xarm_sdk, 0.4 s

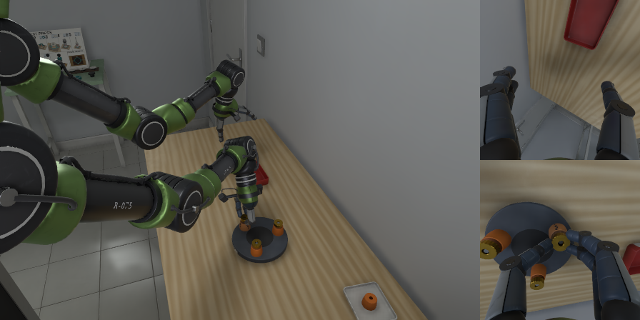R 551 122 67, 1 14 -99, 13 98 14, 16, tips 0 -18 144, 12 17 146, -12 14 145. L 688 443 195, 45 16 -88, -89 4 -45, 126, tips 0 75 145, 12 -74 147, -12 -74 147. Base. Camera 204 -535 817, 37 73 -58, 89 -46 -2
right.set_servo_cartesian([551.1, 122.1, 66.8, 172.0, -0.3, 172.3])
right.set_gripper_position(109)
right.move_thumb(0.0, -17.5, 143.7)
right.move_index(11.5, 17.1, 146.3)
right.move_middle(-11.5, 14.4, 145.5)
left.set_servo_cartesian([688.4, 442.9, 195.4, -153.0, 9.4, -87.7])
left.set_gripper_position(850)
left.move_thumb(0.0, 75.2, 145.4)
left.move_index(11.5, -74.1, 146.5)
left.move_middle(-11.5, -74.1, 146.5)
base.move(0.0, 0.0, 0.0)

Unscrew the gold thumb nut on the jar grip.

right.set_servo_cartesian([551.4, 123.3, 67.7, 172.8, -0.1, 234.3])
right.set_gripper_position(7)
right.move_thumb(0.0, 6.0, 132.6)
right.move_index(11.5, -5.8, 136.3)
right.move_middle(-11.5, -1.6, 138.5)
left.set_servo_cartesian([688.2, 443.0, 195.3, -152.9, 9.4, -87.7])
base.move(-0.2, 0.0, 0.0)
